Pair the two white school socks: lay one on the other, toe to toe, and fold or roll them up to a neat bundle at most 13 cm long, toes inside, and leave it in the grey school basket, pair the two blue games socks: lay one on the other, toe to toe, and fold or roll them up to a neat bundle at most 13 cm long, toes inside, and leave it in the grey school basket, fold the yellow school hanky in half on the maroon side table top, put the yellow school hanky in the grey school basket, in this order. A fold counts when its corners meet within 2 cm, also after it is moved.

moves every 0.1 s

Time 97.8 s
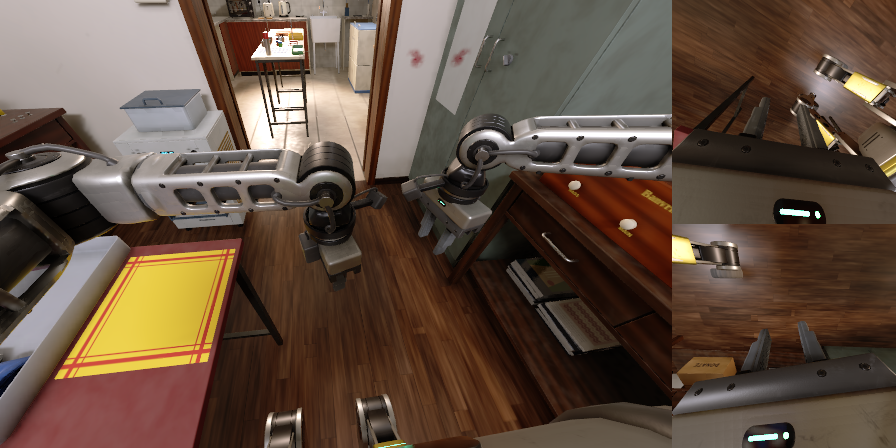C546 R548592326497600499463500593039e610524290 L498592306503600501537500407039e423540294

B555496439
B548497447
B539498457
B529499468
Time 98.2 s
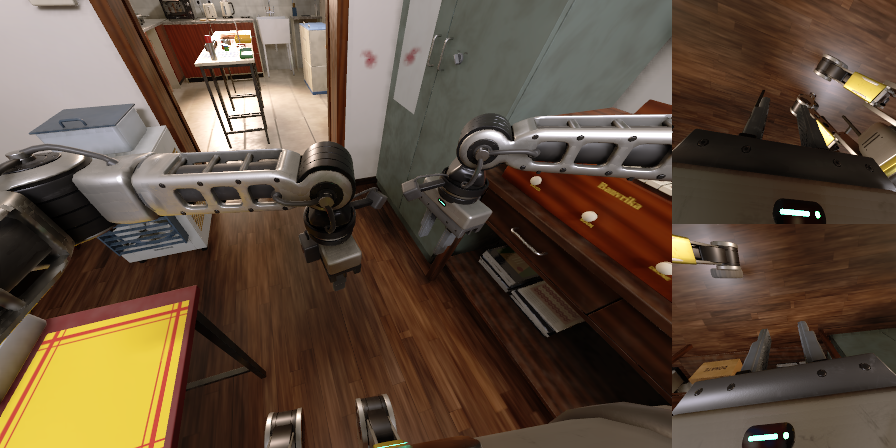C546 R548592326497600498463500593039e610524290 L498592306503600501537500407039e424540296

B518500481
R499500500
L499499499 B500500504
R499499499 B499500511
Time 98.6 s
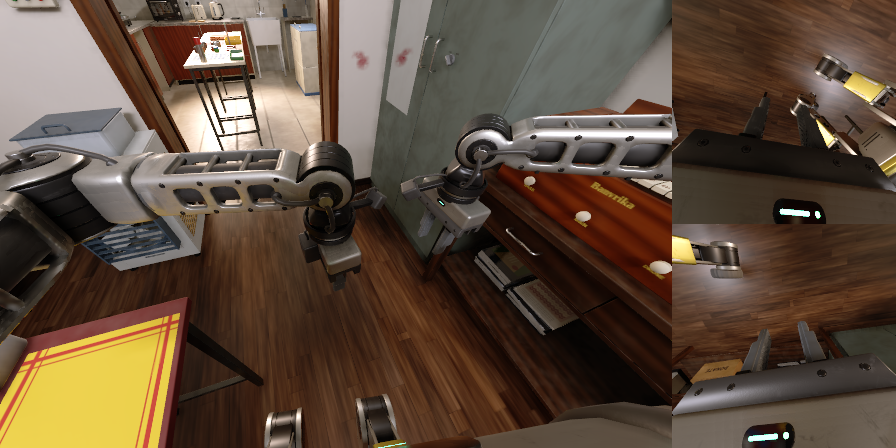C546 R548592326497600499463500593039e611524291 L498592306503600501537500407039e425540300

B501500518
B502500525
L499500500 B503500531
R499500500 B503500537
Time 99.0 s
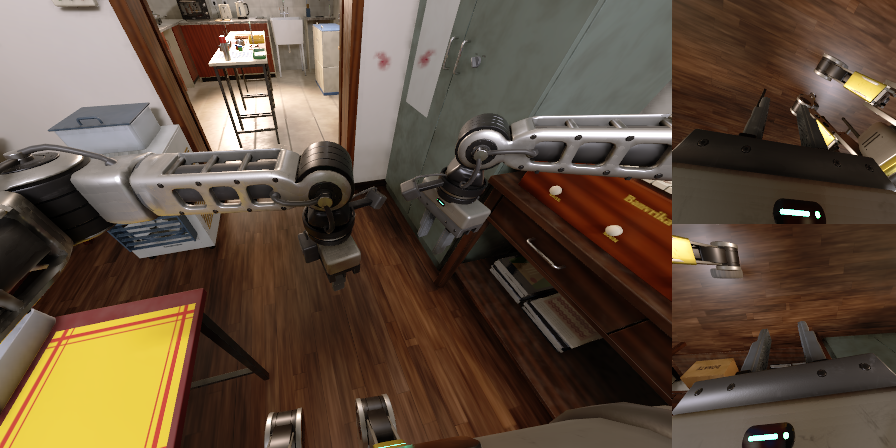C546 R547592326497600499463500593039e611524289 L498592306503600501537500407039e425540300

B503501544
B503501550
B504500555
B504500560
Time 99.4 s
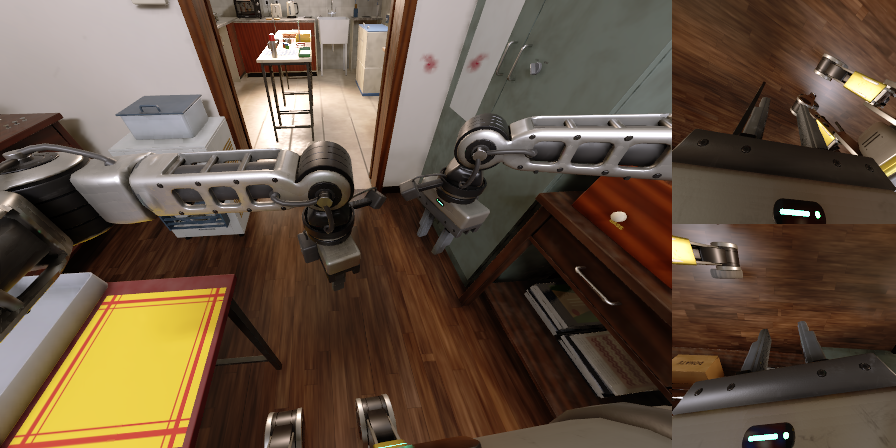C546 R547592326497600499463500593039e612524288 L498592306503600501537500407039e426540301

B504500565
L499500500 B504500569
B505500573
R500500501 B505500576
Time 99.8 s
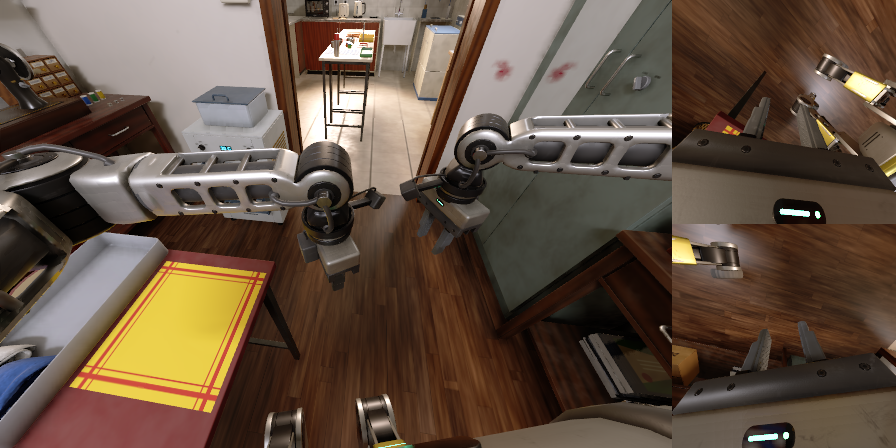C546 R547592326497600499463500593039e612524288 L497592306503600501537500407039e426540301

B505501579
B505501580
B505500582
B505500583
